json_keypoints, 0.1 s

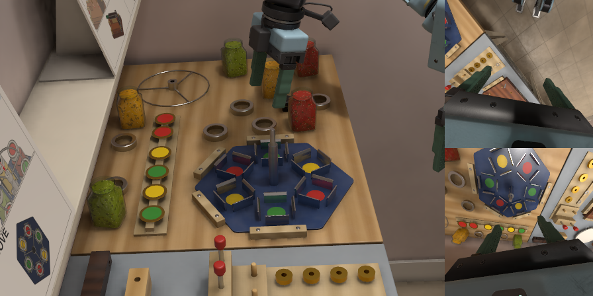R 419 -439 227, 21 -8 -97, 30 95 -1, 76. L 431 -32 252, 0 0 -100, 0 100 0, 110. Base. Camera 1119 285 805, -52 -64 -57, -74 66 -6
{"right": {"points": [393.5, -429.7, 343.6, 404.0, -484.6, 227.1, 433.2, -393.1, 226.1]}, "left": {"points": [430.4, -31.8, 372.2, 430.7, 33.1, 252.2, 430.9, -96.9, 252.2]}, "base": [0.0, 0.0, 0.000]}

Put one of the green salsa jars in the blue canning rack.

{"right": {"points": [431.0, -445.0, 324.5, 444.4, -504.8, 210.8, 483.8, -417.3, 209.9]}, "left": {"points": [430.7, -31.7, 372.1, 430.8, 33.2, 252.0, 431.0, -96.8, 252.1]}, "base": [-0.1, 0.0, 0.000]}
